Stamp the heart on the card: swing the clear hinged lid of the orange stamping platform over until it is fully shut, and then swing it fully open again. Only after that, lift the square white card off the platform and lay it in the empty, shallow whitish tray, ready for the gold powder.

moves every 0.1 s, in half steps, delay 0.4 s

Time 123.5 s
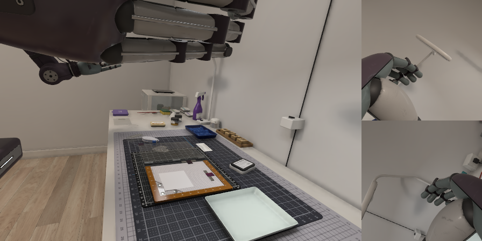C516 R498487300545486588589510456114t515476637i521609641m504609641r487610636l472611618e375445254 L430499449597487481486531406114t515524637i521391641m504391641r487390636l472389618e331445407

hold
Lm500502500
Li498500500m500520499r500512501l500503502
R500498500 Li496500500m500553482r501549491l498528508
Li495500500m502565459r502571464l501567494
Li496500500m503549444r504560438l505576460
R497500499 L497498499r503529451l507546439
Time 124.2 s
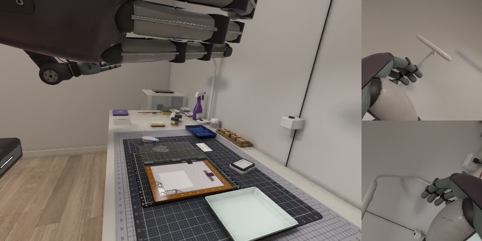C516 R498487300545486588589510456114t515476637i521609641m504609641r487610636l472611618e375445254 L430499449597487481486531406114t515524637i521391641m504392640r487390636l472389618e331445407

Lr501506472l504512453
Lm500501494r500500490l502498483
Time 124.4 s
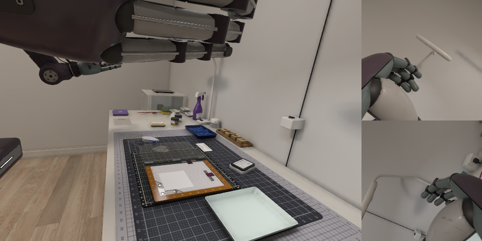C516 R498487300545486588589510456114t515476637i521609641m504609641r487610636l472611618e375445254 L430499449597487481486531406099t515524637i518391641m504430631r488424633l471407625e331445407

Lt500499500i500501500l501499495
L510510506497500504500t500489502i500512500
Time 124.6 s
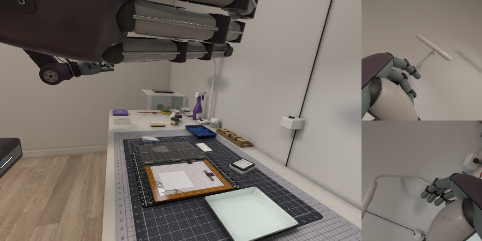C516 R498487300545486588589510456114t515476637i521609641m504609641r487610636l472611618e375445254 L431499449597487481486531406083t515525637i516391641m506463591r490467587l475467597e331445408

L524526514493500513500t500487502i500512500l500499497
L539544524487500521500t500485502i500512500
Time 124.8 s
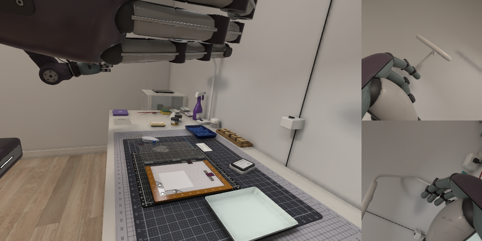C516 R497487300545486588589510456114t515476637i521609641m504609641r487610636l472611618e375445254 L430499449597487481486531406082t515525637i515391641m507465582r491468574l477469566e331445407

L547556531483500528500i500512500
L555568534481498531500i500512500
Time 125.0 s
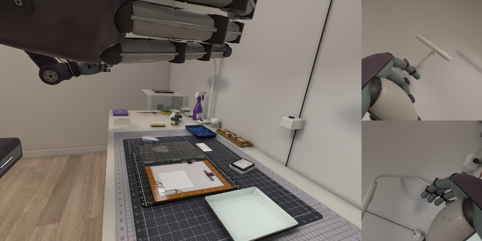C516 R497487300545486588589510456114t515476637i521609641m504609641r487610636l472611618e375445254 L430499449597487481486531406081t515524637i515391641m507465580r491468570l478469565e331445407

L560578533479498537500i500512500
L560584531478498539500t500496498i500512500
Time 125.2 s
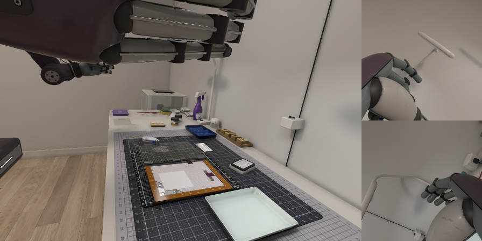C516 R497487300545486588589510456114t515476637i521609641m504609641r487610636l472611618e375445254 L432501450598489481485529406069t515517639i515400641m507465580r491468570l478469563e332445408

L558588530477498540500t500491499i500512500
L556592526475496541500t500489500i500512500
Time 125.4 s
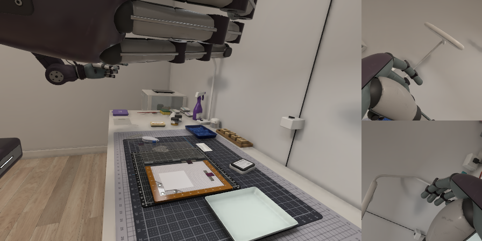C516 R497487300545486588589510456114t515476637i521609641m504609641r487610636l472611618e375445254 L437508453598498481482522404055t515507643i515409641m507465580r491468570l478468563e333446411

L556594522474496544500t500489500i500512500
L551598518473494547500t500490500i500512500
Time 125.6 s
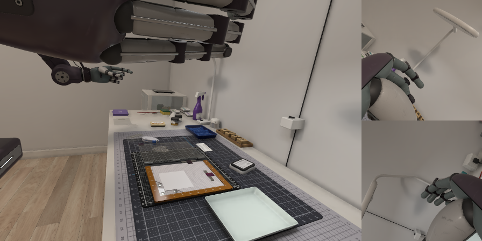C516 R497487300545486588589510456114t515476637i521609641m504609641r487610636l472611618e375445254 L443515456598507481481514403051t515507640i515416641m507465580r491468570l478468563e336447414

L548598512472494549500t500492500i500505500
L542602506471494550500t500493500i500505500
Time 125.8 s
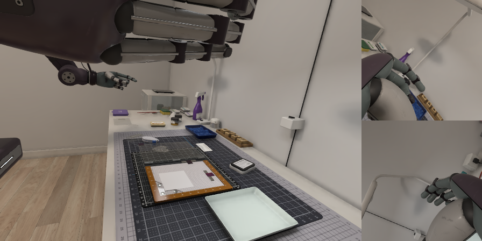C516 R498487300545486588589510456114t515476637i521609641m504609641r487610636l472611618e375445254 L446521458597514481480507402044t515503640i515423641m507465580r491468570l478468563e338448417

L539602501472492552500t500493500i500502500
L534602495471492555500t500492500
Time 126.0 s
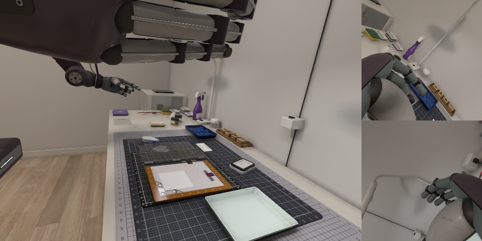C516 R498487300545487588589510456114t515476637i521609641m504609641r487610636l472611618e375445254 L452532461594527480481494402031t515494640i515432641m507465580r491468570l478468563e341450420

L527600487470492558500t500501500i500502500
L521594479471492559500t500494499i501509497m500500499r500500498l500500499
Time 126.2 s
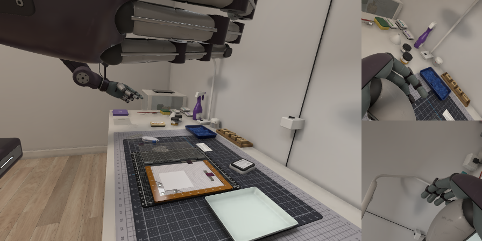C516 R498487300545487588589510456114t515476637i521609641m504609641r487610636l472611618e375445254 L456542462590539479484484403023t515489640i515436641m507465580r491468570l478468563e345452424

L512586473471490559500t500495500i499500500m500500501r501500500l500501500e590518494
L505574468476490559500t500490499i500507498m500500499r500500499l500500499e580524499
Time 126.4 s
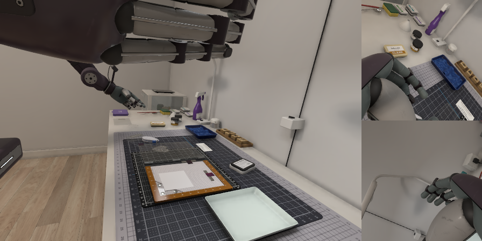C516 R498487300545487588589510456114t515476637i521609641m504609641r487610636l472611618e375445254 L460551462583550477490473404018t515485640i515438641m507465580r491468570l478468563e349454427

L498562467478490556500t499498500i499495501m500500501r500500501l500500501e565530510
L493550467482492551500e555532513
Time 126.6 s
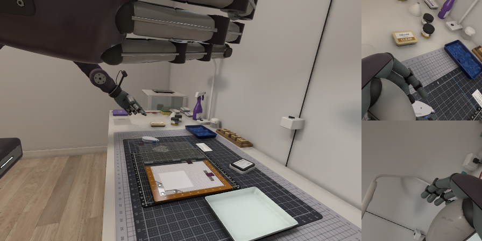C516 R498487300545487588589510456114t515476637i521609641m504609641r487610636l472611618e375445254 L462561461574561473497463407016t515483640i515439641m507465579r491468570l478468563e355456428

L492538468484494545500t500502500
L493524474489496534500
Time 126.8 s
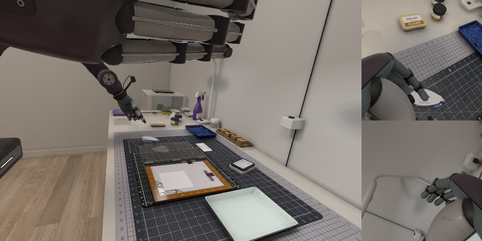C516 R498487300545487588589510456114t515476637i521609641m504609641r487610636l472611618e375445254 L462569458564571469506455411010t515478639i515442640m507465580r491468569l478469562e362457428

L494512485
hold
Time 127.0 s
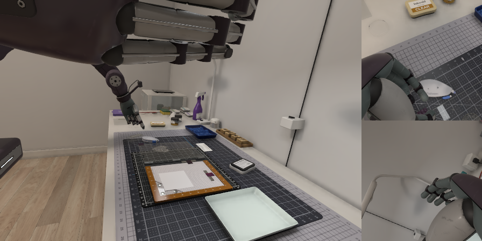C516 R498487300545487588589510456114t515476637i521609641m504609641r487610636l472611618e375445254 L462575455552578466516452414007t515476639i515442640m507465579r491468570l478468562e368460429

hold
hold
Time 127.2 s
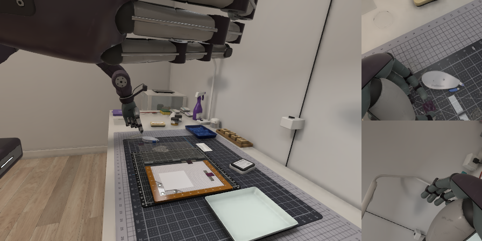C516 R498487300545486588589510456114t515476637i521609641m504609641r487610636l472611618e375445254 L461577453545582464523450416010t515477639i515439640m507465580r491468570l478468563e372462430

hold
hold
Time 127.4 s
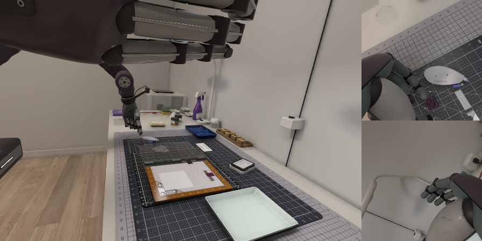C516 R498487300545487588589510456114t515476637i521609641m504609641r487610636l472611618e375445254 L460579451539584462527450418010t515477639i515439640m507465580r491468570l478468563e375463430

hold
L497496499
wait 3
L497502499498500501500
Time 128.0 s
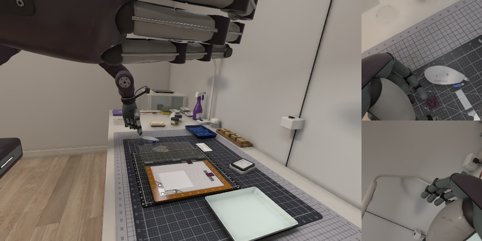C516 R498487300545486588589510456114t515476637i521609641m504609641r487610636l472611618e375445254 L460579451539584462527450418010t515477639i515439640m507465580r491468570l478468563e375463430

L501520502494500501500
L504540503492502502500e511534533
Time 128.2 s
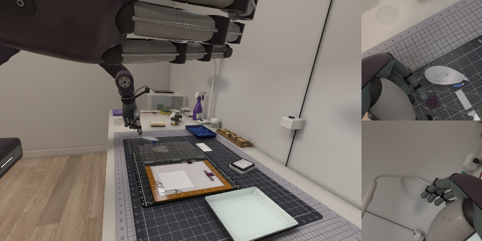C516 R498487300545486588589510456114t515476637i521609641m504609641r487610636l472611618e375445254 L460579451539584462527450418010t515477639i515439640m507465580r491468570l478468563e375463430

L505550504489502501500e510544543
L502546504491502500500e505544543
L501534502e505532529
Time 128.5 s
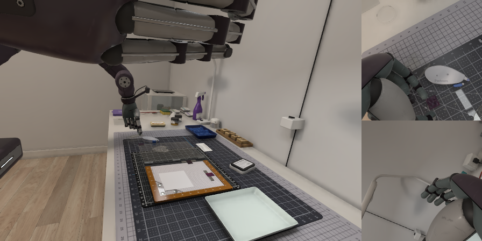C516 R498487300545486588589510456114t515476637i521609641m504609641r487610636l472611618e375445254 L460579451538584462528450418010t515477639i515439640m507465580r491468570l478468563e375463430

L501524497497500499500
L502514495
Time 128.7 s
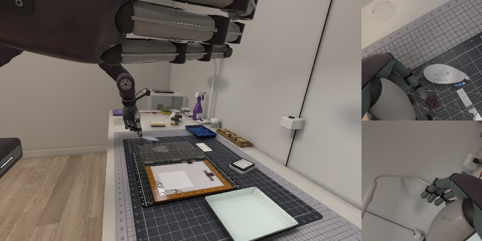C516 R498487300545486588589510456114t515476637i521609641m504609641r487610636l472611618e375445254 L460583451537583459527448419010t515477639i515439640m507465580r491468570l478468563e376466432

L501506490
L501500490
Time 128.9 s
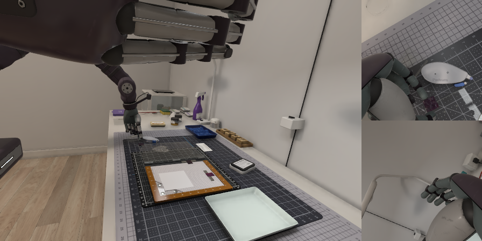C516 R498487300545487588589510456114t515476637i521609641m504609641r487610636l472611618e375445254 L460587451537582457527446420010t515477639i515439640m507465580r491468570l478468563e377470436

L501498490
L501500493
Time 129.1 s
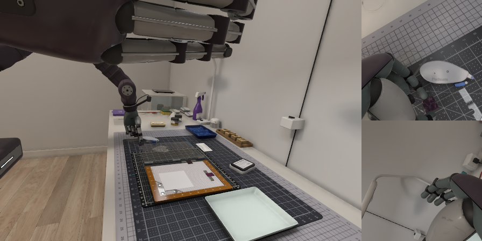C516 R498487300545487588589510456114t515476637i521609641m504609641r487610636l472611618e375445254 L461589451537582456527445421010t515477639i515439640m507465580r491468570l478468563e377472437

L501500493i500501501
hold
